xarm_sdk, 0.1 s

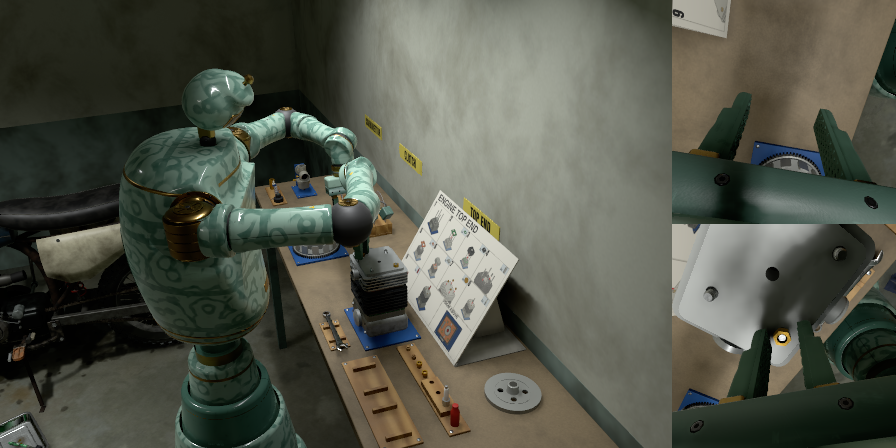R 397 37 209, 0 0 -100, -48 -88 0, 24. L 370 251 207, 7 -20 -98, -97 -26 -1, 56. Base. Camera 380 -1330 976, -3 89 -45, 100 0 -6
right.set_servo_cartesian([397.0, 36.9, 208.9, 179.8, -0.2, -28.6])
right.set_gripper_position(188)
left.set_servo_cartesian([370.2, 251.0, 206.7, -179.3, -11.9, -75.0])
left.set_gripper_position(430)
base.move(0.0, 0.0, 0.0)

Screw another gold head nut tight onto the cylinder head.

right.set_servo_cartesian([397.8, 37.3, 209.8, 179.9, -0.2, 0.9])
left.set_servo_cartesian([370.3, 251.0, 206.7, -179.3, -11.9, -75.0])
